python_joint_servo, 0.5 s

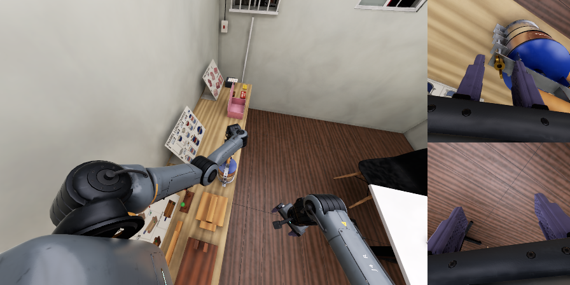R joints 78 5 -104 66 -72 -5 152, 515 -15 314, 0 0 -100, 0 100 0, 94. L joints 41 6 25 42 56 -75 76, 556 459 232, 0 0 -100, -43 -90 0, 39. Torso joints 725. Base. Head 60 54. Camera 197 63 1048, 29 51 -81, 87 -50 0
right.servo_j([1.365, 0.082, -1.807, 1.143, -1.257, -0.084, 2.644])
right.gripper.move(0.094)
left.servo_j([0.712, 0.096, 0.444, 0.735, 0.985, -1.314, 1.325])
left.gripper.move(0.039)
torso.move(0.725)
base.move(0.000, 0.000, 0.000)
head.move(1.047, 0.943)

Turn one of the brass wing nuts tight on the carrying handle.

left.servo_j([0.731, 0.089, 0.469, 0.715, 1.020, -1.282, 1.357])
left.gripper.move(0.000)
head.move(1.046, 0.943)
